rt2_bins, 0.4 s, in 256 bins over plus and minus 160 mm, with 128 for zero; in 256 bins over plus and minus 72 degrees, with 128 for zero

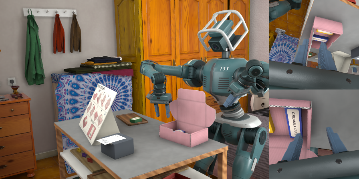R 432 -107 116, -14 -2 -99, 33 -94 -3, 52. L 322 228 211, 3 -58 -82, 100 5 0, 24. Base. Camera 1399 977 503, -58 -80 -16, -81 59 -5

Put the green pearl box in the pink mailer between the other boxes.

0 127 31 125 134 121 182 134 128 128 128 128 128 128 198 128 128 128
